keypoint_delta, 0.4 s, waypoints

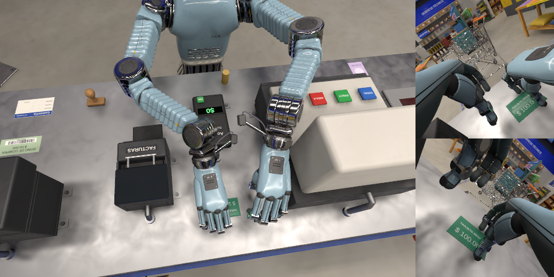R 42 698 112, 1 100 -3, 22 -3 -98, 44, tips 16 59 127, 25 121 127, 6 118 127, -11 120 122, -28 123 106. L 132 620 129, -14 99 -2, 8 3 100, 54, tips 16 -54 128, 25 -124 127, 6 -125 127, -11 -125 122, -27 -128 106. Camera 712, 2 90 44, 100 -2 0

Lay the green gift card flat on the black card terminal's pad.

R498506504500501491498499501t500502500i500496501m500499500r500495500l500495500 L500501498499500496501501505t500501500i500500500m500500500r500500500l500500500
